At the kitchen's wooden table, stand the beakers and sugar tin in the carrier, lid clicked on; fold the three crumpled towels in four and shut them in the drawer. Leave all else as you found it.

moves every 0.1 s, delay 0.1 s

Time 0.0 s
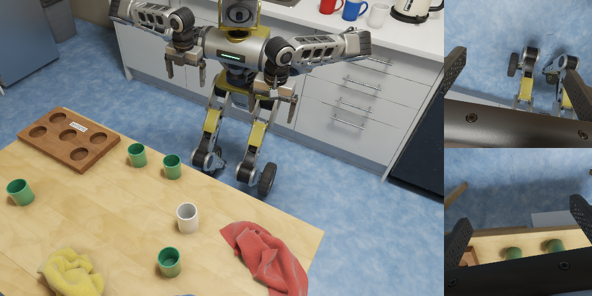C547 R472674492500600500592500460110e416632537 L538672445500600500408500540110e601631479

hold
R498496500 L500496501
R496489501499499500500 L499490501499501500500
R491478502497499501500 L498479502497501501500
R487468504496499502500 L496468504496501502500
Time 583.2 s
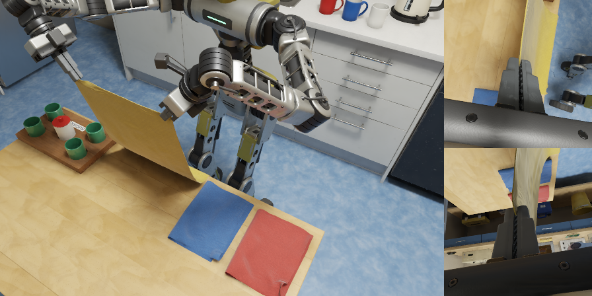C547 R407635435551579465551505586002e397621517 L467635399445579528551505586002e553633405

R492518487498500502500 L493518485497500501500
R491518487497500502500 L493519486497500501500
R491518486497500502500 L492518486497499501500
R491518486497501503500 L493518485496499501500
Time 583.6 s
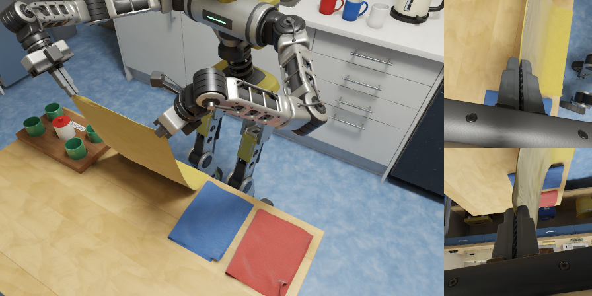C547 R403643429549578462550510586002e399623514 L463643393443579525551509586002e552636405

R492519487497501503500 L493518485496500501500
R492519487497500503500 L493519486496500501500
R492519487497500504500 L493519486495499501500
R492519487497501504500 L493519486495499501500
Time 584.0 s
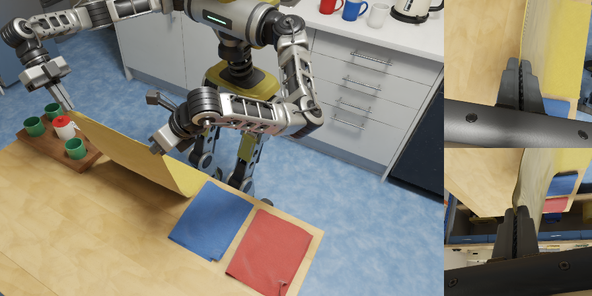C547 R400651424546579459550515585002e401625511 L460651388442579521551515585002e550638406

R492519488497501503500 L493519487495500501500
R492519489497501503500 L494520488496500501500e499504501
R493520490498500503500 L495520489496499501500
R494520491498500503500 L496520490496499500500
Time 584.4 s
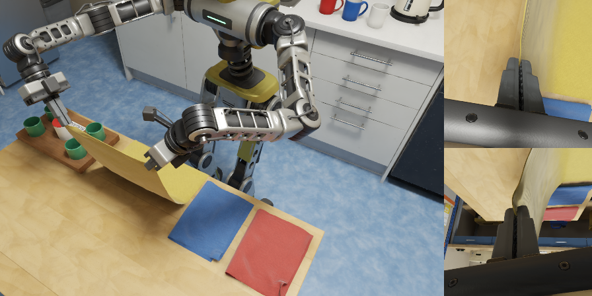C547 R397659419542579456550521584002e403628508 L457659383441579516550521584002e549641406

R495520492497501503500 L496520491496499500500
R495518494497501503500 L497518493497500501500
R496516495 L498516494497500501500
R497513496499500502500 L498513495
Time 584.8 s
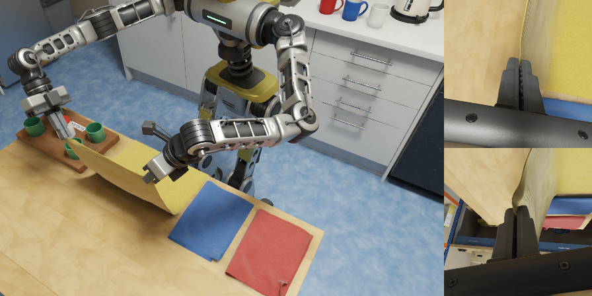C547 R395668415540579453549525583002e405631506 L455668380440579512550525583002e549644407

R497510497499500502500 L499511496498499500500
R497507498499501501500 L499508497
R498505499 L500505497
R499502499 L500502498499500500500
